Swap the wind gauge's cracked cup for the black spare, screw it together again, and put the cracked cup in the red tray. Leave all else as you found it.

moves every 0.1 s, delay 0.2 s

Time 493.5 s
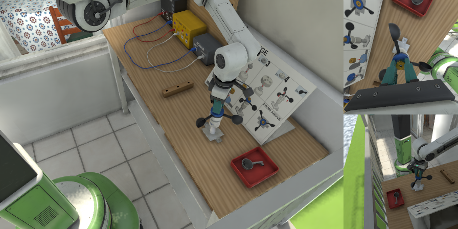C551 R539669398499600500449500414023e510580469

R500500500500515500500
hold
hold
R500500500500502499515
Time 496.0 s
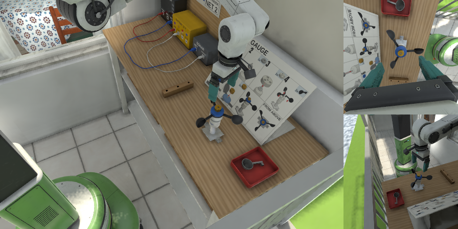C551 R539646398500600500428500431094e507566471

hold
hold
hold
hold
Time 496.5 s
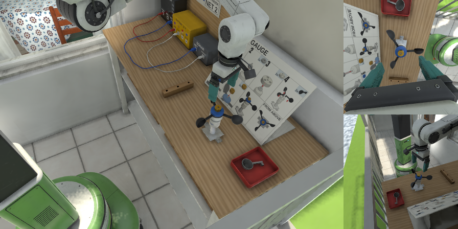C551 R539646398500600500428500431094e507566471

done
